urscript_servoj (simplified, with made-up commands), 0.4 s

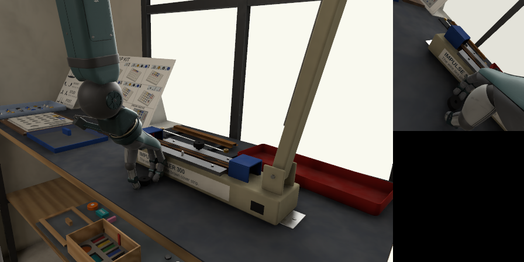R joints 84 42 130 -29 0, 122 -448 14, 0 0 -100, 11 -99 0, 37, tips 15 23 124, 24 76 125, 7 74 124. Torso joints 700. Base. Camera -354 -82 310, 63 -72 -28, -75 -67 3
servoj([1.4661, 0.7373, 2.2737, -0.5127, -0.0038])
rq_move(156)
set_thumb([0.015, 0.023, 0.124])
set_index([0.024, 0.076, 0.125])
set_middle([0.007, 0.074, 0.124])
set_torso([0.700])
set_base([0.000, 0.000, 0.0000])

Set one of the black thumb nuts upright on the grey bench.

servoj([1.4657, 0.6541, 2.2998, -0.4550, -0.0036])
rq_move(163)
set_thumb([0.015, 0.020, 0.125])
set_index([0.024, 0.073, 0.126])
set_middle([0.007, 0.073, 0.126])
